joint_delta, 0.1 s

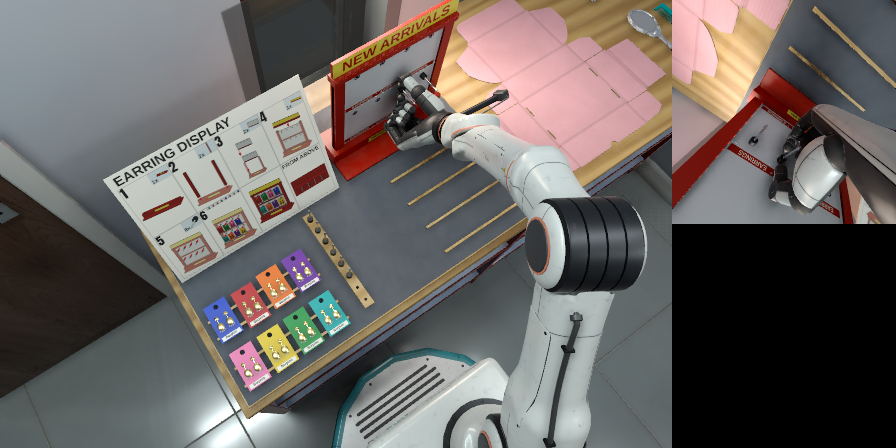R joints 32 34 105 90 27 53, 757 -304 149, 100 -1 -7, -7 -1 -100, 14, tips 25 40 154, 25 89 156, 9 63 99, -14 58 89, -31 56 80. Torso joints 573. Base. Camera 259 200 1096, 30 -20 -93, -56 -83 0

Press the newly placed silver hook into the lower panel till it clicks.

R503499503502507495497t499502501i500500500m499499506r500500503l501500502 B500500500
